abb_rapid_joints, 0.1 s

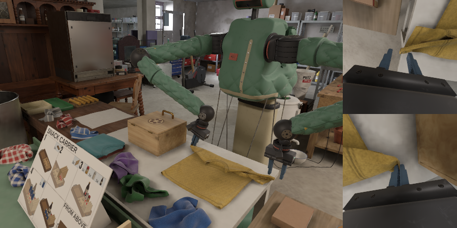R joints 84 16 -123 118 -111 81 -79, 494 4 20, 5 -31 -95, 14 -94 31, 3. L joints 81 84 -122 132 59 -62 63, 429 443 37, 0 0 -100, 13 -99 0, 40. Torso joints 787. Camera 1326 797 616, -60 -72 -35, -77 64 2
T_ROB_R: MoveAbsJ [83.9,16.0,-123.0,118.3,-110.7,80.8,-79.5], vmax, fine, tool0;
T_ROB_R: g_MoveTo 3.0;
T_ROB_L: MoveAbsJ [80.9,84.2,-121.5,131.8,59.3,-61.6,63.1], vmax, fine, tool0;
T_ROB_L: g_MoveTo 39.9;
Set_torso [787.0];

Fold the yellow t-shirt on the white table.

T_ROB_R: g_MoveTo 1.8;
T_ROB_L: MoveAbsJ [82.9,85.5,-119.0,134.1,62.5,-65.2,56.5], vmax, fine, tool0;
